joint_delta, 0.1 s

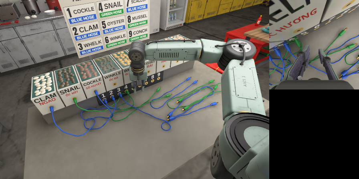R joints 53 105 -87 107 95 -87 81, 739 -4 89, 16 -7 -98, -45 -89 -1, 29. Torso joints 620. Base. Camera 213 267 608, 68 -31 -67, -47 -88 -6

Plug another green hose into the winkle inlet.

R549503490465521482598500 B500500500
